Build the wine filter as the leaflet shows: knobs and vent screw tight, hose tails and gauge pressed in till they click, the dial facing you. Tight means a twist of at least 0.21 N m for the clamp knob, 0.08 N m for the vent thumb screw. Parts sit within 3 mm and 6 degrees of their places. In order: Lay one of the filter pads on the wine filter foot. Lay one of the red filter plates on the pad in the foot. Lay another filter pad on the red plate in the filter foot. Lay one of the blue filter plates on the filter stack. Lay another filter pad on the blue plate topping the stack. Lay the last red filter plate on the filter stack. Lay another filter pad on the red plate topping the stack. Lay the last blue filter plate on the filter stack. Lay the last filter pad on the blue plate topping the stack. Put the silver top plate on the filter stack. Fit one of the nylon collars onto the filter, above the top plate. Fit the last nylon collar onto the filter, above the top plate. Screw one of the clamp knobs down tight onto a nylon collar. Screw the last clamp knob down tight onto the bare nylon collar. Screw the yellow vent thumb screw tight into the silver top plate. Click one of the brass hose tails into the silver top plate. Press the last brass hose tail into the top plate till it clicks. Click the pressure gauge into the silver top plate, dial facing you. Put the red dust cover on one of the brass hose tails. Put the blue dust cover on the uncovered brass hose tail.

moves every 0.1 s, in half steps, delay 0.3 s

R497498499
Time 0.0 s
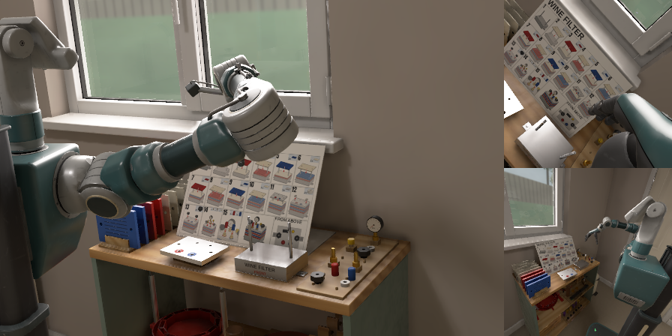C515 R491592614499600499527501596096t515488623i521606624m504606625r487607622l472604602e499551509

hold
Ri501500500r500489501l500498501
Ri502500500m501500500r500458494l502476507
Ri502500500m502500500r502437467l506446496
Rm502500500r503451448l507440468
Rl505463455
Rl501490466
Rl500500486
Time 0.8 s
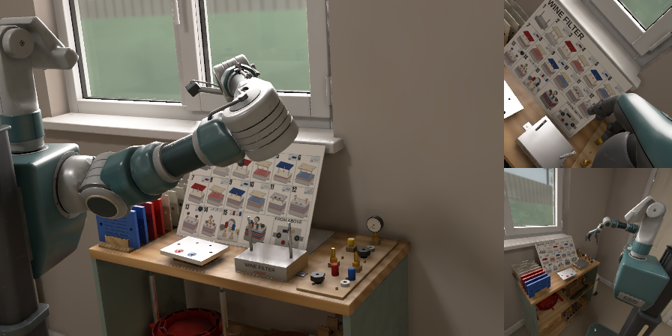C515 R491592614499600499527501596096t515488623i523605624m505606625r488561613l474575609e499551509

Ri500498501r500500495l500501494
R497498499t500506501i500491501m500494500
R497494499t500511501i500486501m500488500
Rt500512501i501488500m500488500
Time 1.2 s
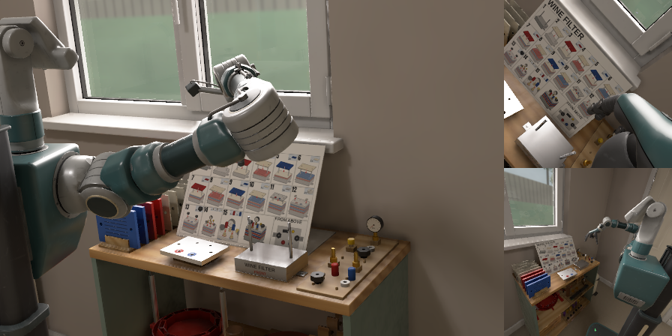C515 R491592614499600499527501596096t515488623i523606624m506606625r490540571l478538563e499551509

Rt500513500i501490500m500488500
Rt500512500i500489500m500488500
Rt500513500i500489500m500488500
Rt500513500i500489500m500488500
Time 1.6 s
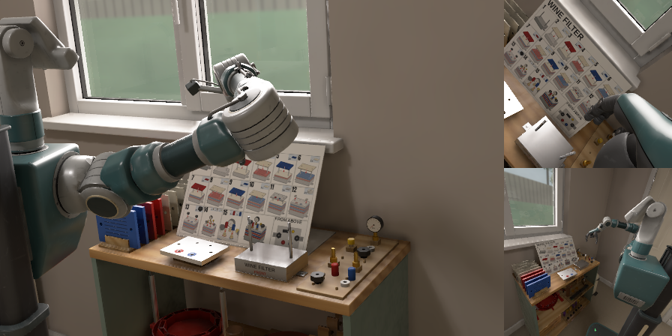C515 R491592614499600499527501596081t515498624i523592626m506596625r490540566l479539560e499551509

Rt500511500i500488500m500488500
R496498501t500510500i500487500m500488500
Rt500509500i500488500m500488500
R494498499t500510500i500494500m500489500
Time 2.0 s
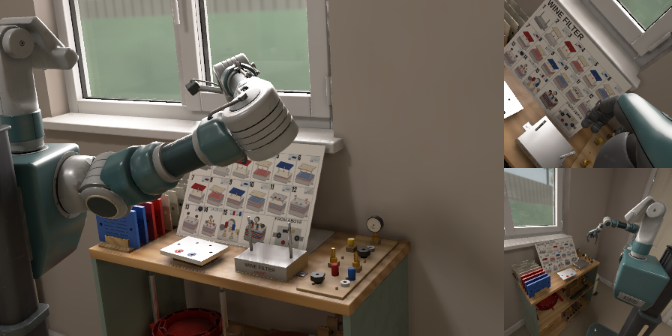C515 R491592614499600499527501596051t515514624i524578626m506581625r490540566l479539560e499551509

Rt500509500i500496500m500495500
Rt500504500m500497500
Ri500498499
R498496501t501508497i499495498m500495498r500500498l500500498
